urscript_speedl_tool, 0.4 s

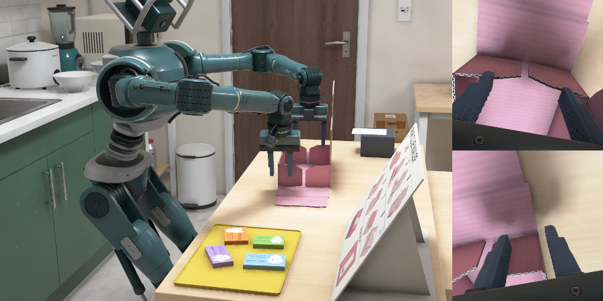R 144 549 1722, 4 99 17, -99 1 15, 40. L 256 527 1960, 0 100 -1, 98 0 -20, 75. Base. Camera 609, -1 27 96, 100 2 0

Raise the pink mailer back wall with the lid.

speedl(in_tool([0.118, -0.020, -0.026, -0.05, 0.15, -1.08]), a=5) # right
rq_move(255) # right
speedl(in_tool([0.000, 0.000, 0.000, 0.00, 0.00, 0.00]), a=5) # left
rq_move(78) # left
set_base([0.000, 0.000, 0.000])
